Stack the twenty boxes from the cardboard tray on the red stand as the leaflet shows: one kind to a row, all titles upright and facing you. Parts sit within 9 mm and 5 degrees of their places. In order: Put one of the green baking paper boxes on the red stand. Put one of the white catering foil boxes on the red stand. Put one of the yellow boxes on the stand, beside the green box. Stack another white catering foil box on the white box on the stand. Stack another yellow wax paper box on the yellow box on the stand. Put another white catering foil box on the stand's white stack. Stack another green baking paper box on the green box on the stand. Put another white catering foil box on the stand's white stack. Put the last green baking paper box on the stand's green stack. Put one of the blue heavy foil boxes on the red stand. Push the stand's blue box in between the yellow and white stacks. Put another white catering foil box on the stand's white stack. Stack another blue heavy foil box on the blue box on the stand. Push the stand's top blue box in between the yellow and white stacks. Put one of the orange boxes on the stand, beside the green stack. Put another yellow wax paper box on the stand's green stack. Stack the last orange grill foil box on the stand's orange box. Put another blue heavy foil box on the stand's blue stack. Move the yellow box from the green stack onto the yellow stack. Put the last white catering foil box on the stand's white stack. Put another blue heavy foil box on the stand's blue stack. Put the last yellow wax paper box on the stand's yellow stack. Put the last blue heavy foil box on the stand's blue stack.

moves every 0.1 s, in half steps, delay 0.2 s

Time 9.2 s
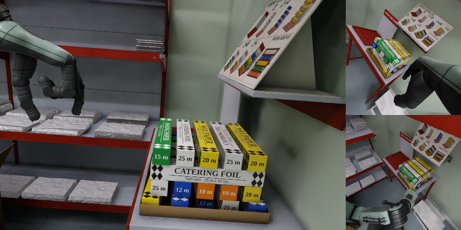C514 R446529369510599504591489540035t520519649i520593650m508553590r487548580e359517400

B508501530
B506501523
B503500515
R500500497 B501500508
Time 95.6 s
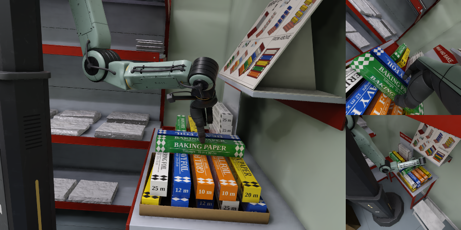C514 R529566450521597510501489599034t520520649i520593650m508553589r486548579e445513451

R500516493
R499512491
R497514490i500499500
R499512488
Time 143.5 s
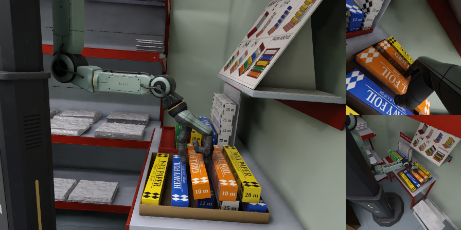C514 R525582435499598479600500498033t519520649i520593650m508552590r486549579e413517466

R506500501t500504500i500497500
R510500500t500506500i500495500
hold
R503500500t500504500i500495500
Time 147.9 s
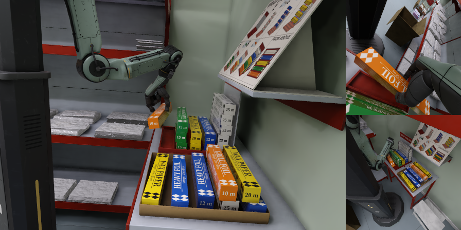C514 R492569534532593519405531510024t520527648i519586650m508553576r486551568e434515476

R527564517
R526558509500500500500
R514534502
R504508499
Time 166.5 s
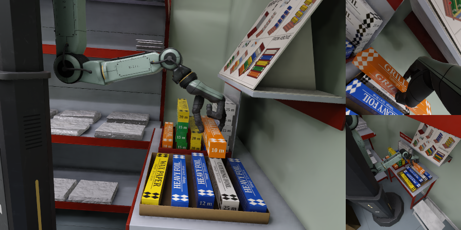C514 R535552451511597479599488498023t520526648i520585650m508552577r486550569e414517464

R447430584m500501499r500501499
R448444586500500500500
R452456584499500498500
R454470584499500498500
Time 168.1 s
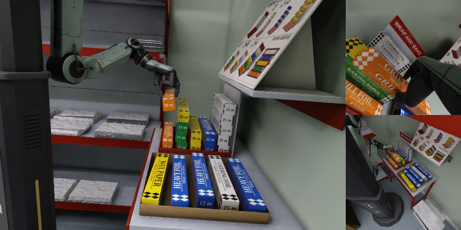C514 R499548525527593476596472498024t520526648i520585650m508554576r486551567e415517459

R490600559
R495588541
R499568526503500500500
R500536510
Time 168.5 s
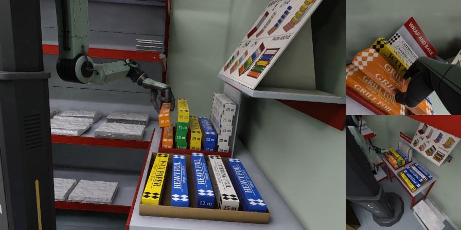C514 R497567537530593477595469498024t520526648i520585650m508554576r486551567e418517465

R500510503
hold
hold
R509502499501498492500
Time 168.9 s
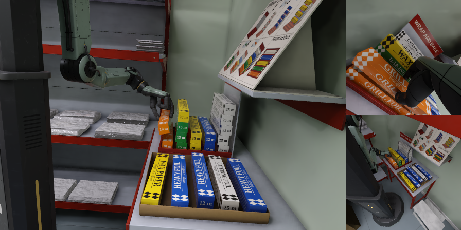C514 R497574539530593478595469498024t520526648i520585650m508554576r486551567e419517469

R516508498502498486500
R510518497500498490500
R502526499
R500526500
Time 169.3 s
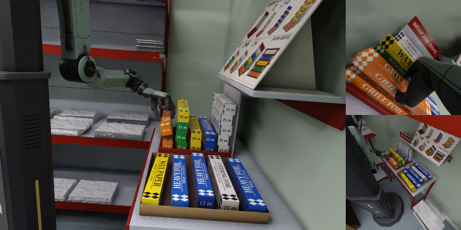C514 R499575539536591479593463498024t520526648i520585650m508554576r486551567e419517468

R500518500
R500508500
R498502501
Rt500516497
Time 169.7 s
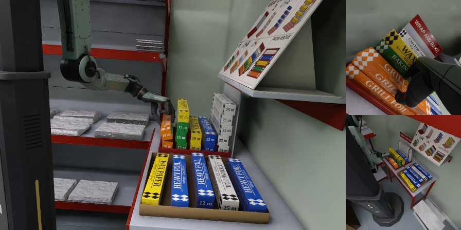C514 R499580539536591479593463499024t520526648i520585650m508554576r486551567e419517469

hold
R500500500t500512498i502488498
Rt500504499i501496499
R500502500t501500500i500501500
Rt501499500
R502502499t500499500
Rt500499500i500500499
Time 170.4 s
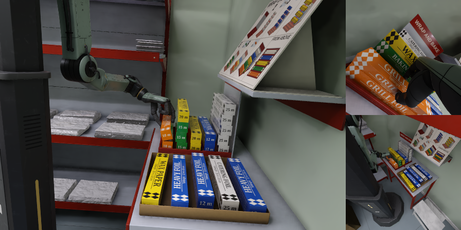C514 R499581539536591479593463499026t519525648i520587650m508554576r486551567e419517470

R503498500t500497500i500502500
R503488500t500494500i500506500m500499504r500499503
R503478500i500506500m500500507r500499506
R502468499t500497500i500504500m500500507r500499506
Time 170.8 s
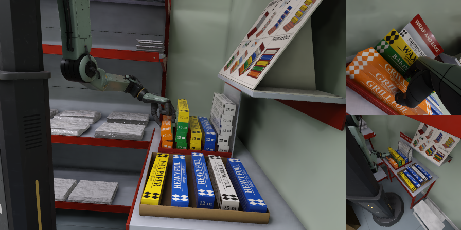C514 R500580539536591479593463499030t520523648i519589650m508554576r486551567e419517470

R499458498i500501500m500500507r500499507
R490440493t500501500m500499506r500499506
R482424486i500499500m500499505r500498505
R487412468501500504500m500500503r500499503
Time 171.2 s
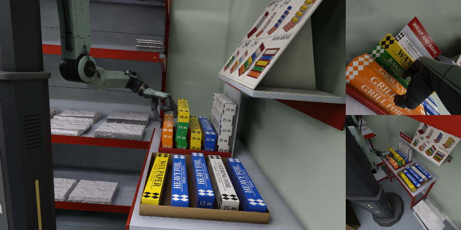C514 R499572539536591479593463499035t520519648i519594650m508553585r486550575e418517467

R501406450500500507500m500500502
R523416429500500510500
R541434417500500514500
R548458416503500515500
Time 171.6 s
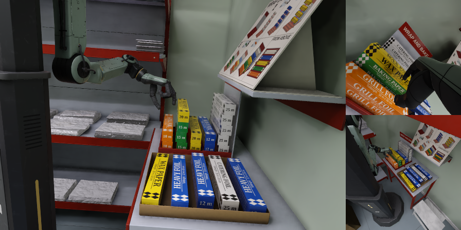C514 R498553530533592480594466499034t520519648i520593650m508552589r486548579e414517458

R549478423504500512500
R548494426503500510500
R548506429503500510500
R548514429504502512500
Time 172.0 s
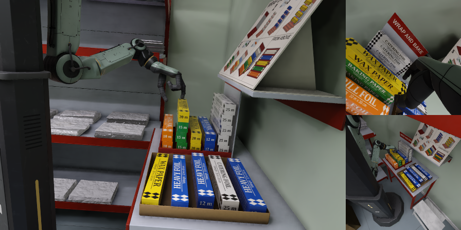C514 R508545513522596483597478499034t520519648i520593650m508552590r486548579e409517456

R548526429505502511500
R545536429507500510500
R541544427507500510500
R537554424507500510500
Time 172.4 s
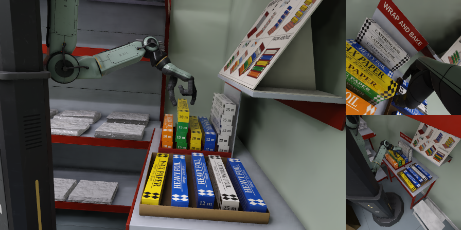C514 R518549497512598487599487498034t520519648i520593650m508552590r486548579e408517460

R535564421509500509500
R528572416507500507500
R523578412508500504500
R517580407508502504500
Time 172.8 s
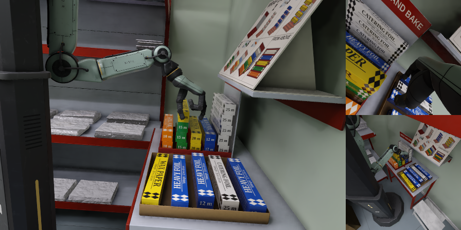C514 R526561481504600494600496499034t520520648i520593650m508552590r486548579e410517463

R512578400505502504500
R510570394504500502500
R510560390503500500500
R508542398
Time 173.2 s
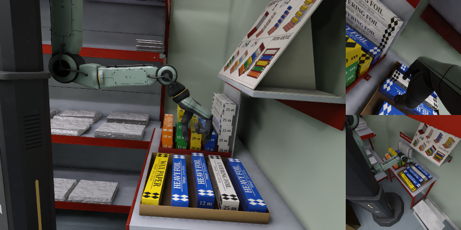C514 R529576463501600499600499498034t520520648i520593650m508552590r486548579e412517465

R508524418
R506512449
hold
hold
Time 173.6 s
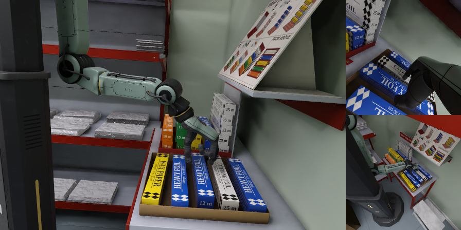C514 R531585441500600501600500499034t520520648i520593650m508552590r486548579e420517463

hold
hold
hold
R497516500t500501500i500499500
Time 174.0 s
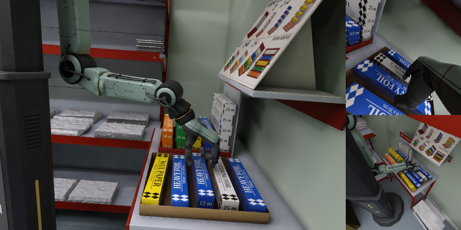C514 R531586439500600500600500498034t520520648i520593650m508552590r486548579e420517463

R494530499t500505500i500495500m500500498r500500499
R493528500501502502500t500501500i500499500m499500500r500500501
R493518500t500499500i500501500m500500501
R490516500m500500501r500500501
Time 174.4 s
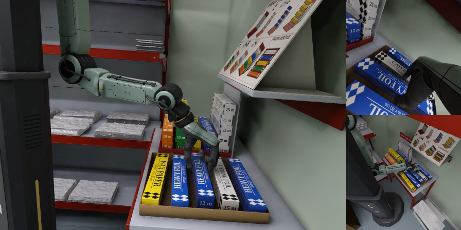C514 R531590439500600500600500498030t520522649i520590650m508552589r486548579e421517463

R490514500
R493510500
Ri500498500
Rt499497500
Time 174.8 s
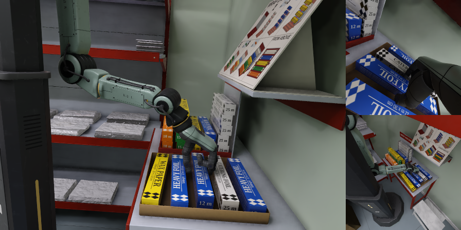C514 R530593439500600501600500498032t520522648i519594650m508552590r486548580e420517463

Rt499496500i500497500
Rt499500500i500499500
R501504502t500503500i501500500
R506502501t500504500i500501500
Ri500501500
R504500499t500503500i500501500
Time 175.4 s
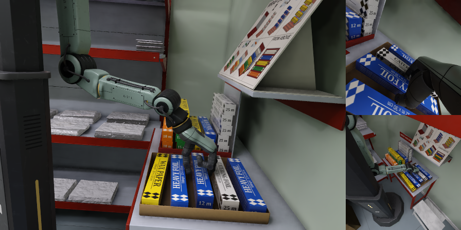C514 R530593439500600501600500498030t520524648i520593650m508552590r486548580e421517463

Rt500503500
hold
Rt500503500
hold
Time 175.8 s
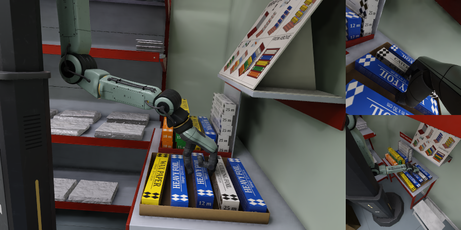C514 R530593439500600501600500498026t520527648i520593650m508552590r486548580e421517463

Rt500502500
R500496500t500498500i499500500
R500478500t500503500i500495500m500500499r500500499
R500458500t500509498i501489499m500500496r500500496
R500448500500498500500t501516497i502484498
R500450503500496500500t501515496i502485497m500500496r500500496
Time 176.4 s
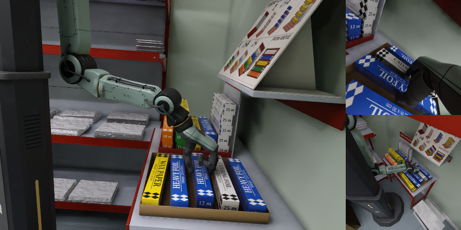C514 R530591439500600500600500498025t520528648i519592650m508552589r486548580e421517463

R497456510498484501500t501511498i501489498m500500496r500500497
R493462517498468501500t499491503i499505502m500500504r500500504
R487460524499456498500t499491504i499505503
R487456529498450497500t499495503i499503502
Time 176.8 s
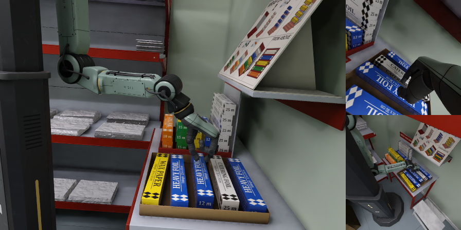C514 R530579440500600499600500507000t521545645i522574647m508552583r486548575e419517463

R484454533495446493500t500503501i500497501r500500501
R486456535494446492500t500506500i500495500
R487458537493446493500t499506500i500495500
R490460537491446491500t500505500i501494500
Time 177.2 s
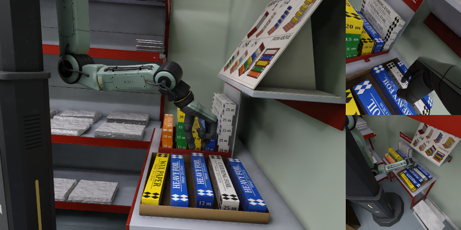C514 R527571446504600497592498539008t520538649i521579650m508552589r486548580e419517463

R491462539491448491500t500504500i501494500
R490464541489448491500t500505500i501494500
R491466543487448489500t500505500i501494500
R493468542486448490500t500505500i501494500
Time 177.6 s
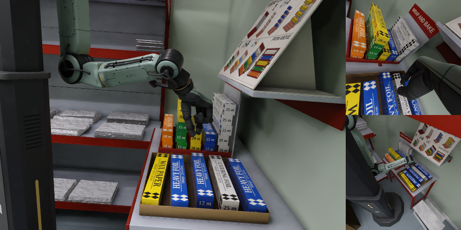C514 R525562454513599493569496572000t520544649i521572651m508552589r486548580e420517463

R494470543485448489500i500494500
R497472544485450489500t500505498i500494498
R498474546483450490500t501512496i502488496m500500497r500500497
R499476547482450488500t501511496i502489496m500500496r500500496
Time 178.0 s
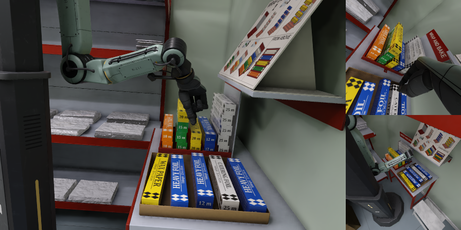C514 R523553464527596488532502595000t520549649i522565651m508552589r486548580e423517463

R500478549482450488500t501505499i501495499
R503482549480450490500t500504499i500496499m500500496r500500496
R506484550480452490500t500504499m500500496
R506486550479452491500t500504499i501496499r500501497
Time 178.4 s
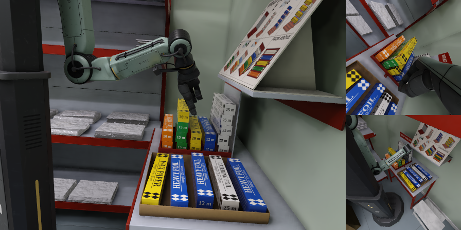C514 R524548475540591487495516599000t519550649i522564651m508552585r486548576e427517463

R507488551479452491500m500500499r500501499
R510492555479452491500t501503499i501497499m500500501r500501500
R511494556480452492500m500500502r500500502
R514496557478452493500t500503498m500500502
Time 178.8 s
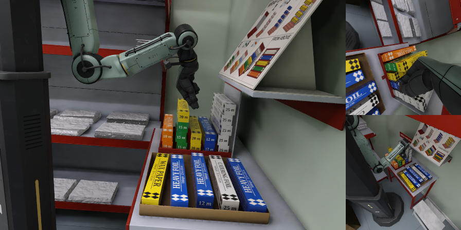C514 R526545486552585489462534586000t519549649i523565651m508552582r486549573e433516465

R517500559477450495500t500504498i500496499
R520504559478450496500m500500499r500500499
R523508563480452500500
R525512566480452502500
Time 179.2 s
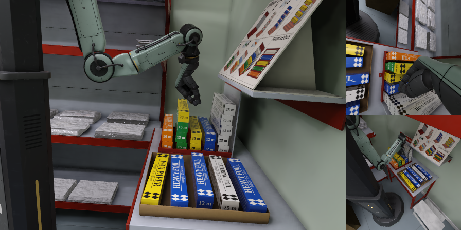C514 R529544497558581495439548563000t519549648i523565651m508552584r486549575e439515469

R530516570479452505500i501497499
R533520570480454507500
R532522566485464510500t500504499
R530522560489476513500
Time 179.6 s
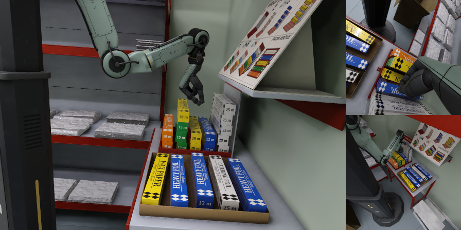C514 R535548514557582504420555523000t519549648i522564651m508552583r487549573e455509480

R527524555490488514500t500503499
R524526551492496516500
R522526548493500515500
R519526543495500513500
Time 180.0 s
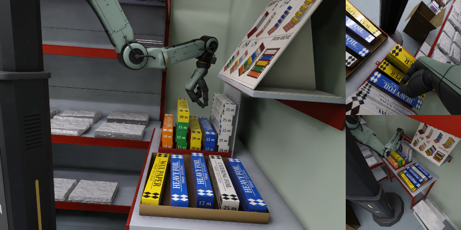C514 R541554528548588505412547504000t519549648i523564651m508552583r487549573e468500491

R507524537494500512500
R498520528494500509500
R494512516
R496502505501500502500
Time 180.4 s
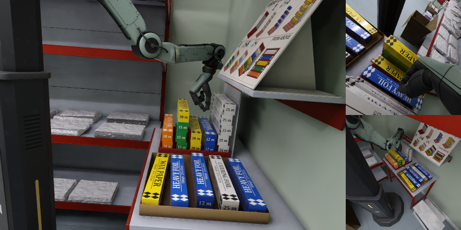C514 R544560536538592499408538502000t519549648i523564651m508552583r487549573e477491499

hold
hold
R494490499501516502500i500498499
R488478501501532504500t500495500i499505501m500500501r500500501
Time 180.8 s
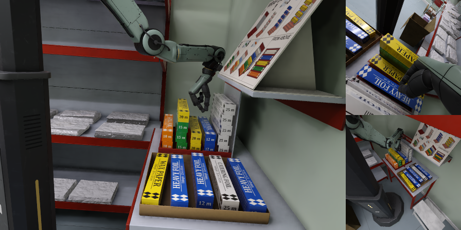C514 R543561538537593499407537502000t519549648i523564651m508552583r487549573e477490499

R486472498502544506500t500480501i498521502m500500504r500499504
R484472494502552506500t501474501i498524501m500500507r500499506
R484474492503554505500t500475500i498523499
R489478491505554507500
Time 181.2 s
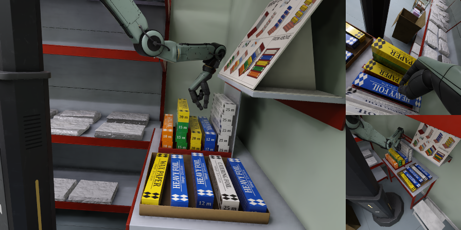C514 R541556537533594491410534527007t519538649i521576652m508552585r487548576e476492497

R490482490505556507500t500494499
R489484488506556505500i499502499
R489484488508554504500
R488484487508554504500i500499499
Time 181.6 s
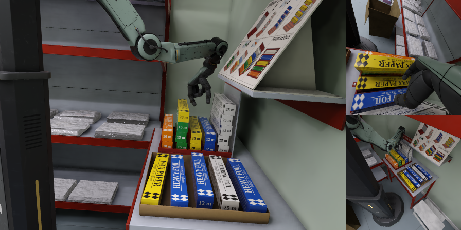C514 R538552535524595482425530559034t519519649i520593651m508552590r487548579e474495493

R490486485507556503500i500499500
R491488484508554501500
R493488483508554501500t500501500i500499500
R491488484510554503500
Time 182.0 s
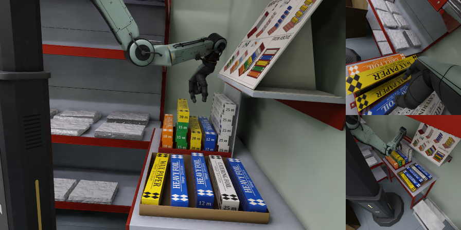C514 R535548532513597480456524586034t519519648i519593650m508552590r487548579e468501486

R490490483510554500500
R492492481509554499500
R492492481509554499500
R490492480510556497500
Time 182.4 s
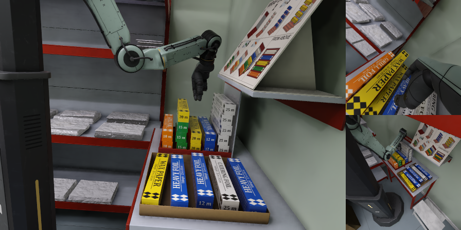C514 R533546528504598483495517598033t520520648i519592650m508552590r487548579e459507480

R490492480510554497500
R490492480510554497500
R490492480509554496500
R489494478509554496500
